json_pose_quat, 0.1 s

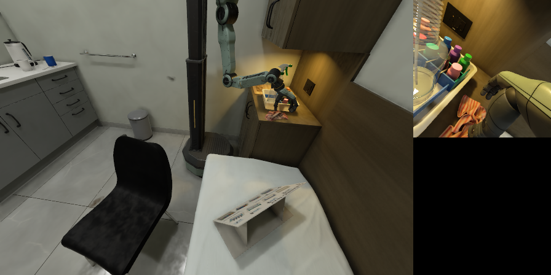R 552 -221 883, 7 0 -100, 100 5 7, 78, tips 20 8 149, 27 104 150, 5 104 150, -16 105 145. Base. Camera 164 -1278 1375, -11 78 -62, 99 17 3
{"arm": {"position": [0.552, -0.221, 0.883], "rotation": [0.024, 0.689, 0.724, 0.023], "gripper": 0.078, "thumb": [0.020, 0.008, 0.149], "index": [0.027, 0.104, 0.150], "middle": [0.005, 0.104, 0.150], "ring": [-0.016, 0.105, 0.145]}, "base": [0.000, 0.000, 0.000]}

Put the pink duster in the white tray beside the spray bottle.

{"arm": {"position": [0.544, -0.219, 0.859], "rotation": [0.024, 0.689, 0.723, 0.029], "gripper": 0.070, "thumb": [0.020, 0.012, 0.149], "index": [0.027, 0.099, 0.150], "middle": [0.005, 0.099, 0.150], "ring": [-0.016, 0.100, 0.145]}}
